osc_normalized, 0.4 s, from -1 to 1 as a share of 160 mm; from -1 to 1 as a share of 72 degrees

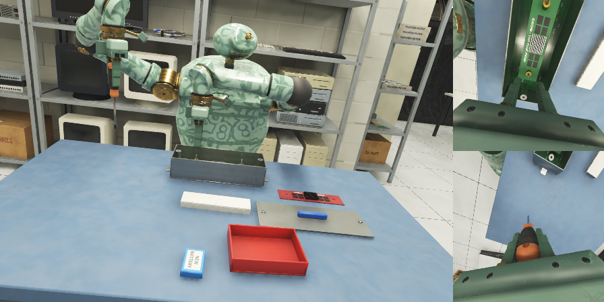R 430 -343 275, 1 0 -100, 80 60 1, 31. L 426 -78 115, -1 0 -100, 100 0 -1, 32. Base. Camera 1380 -23 463, -93 4 -36, 0 99 12

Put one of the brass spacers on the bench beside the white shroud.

[0.000, 0.000, 0.000, 0.000, 0.000, 0.000, 1.00, 0.001, -0.006, -0.293, 0.000, 0.000, 0.000, 0.41, 0.000, 0.000, 0.000]
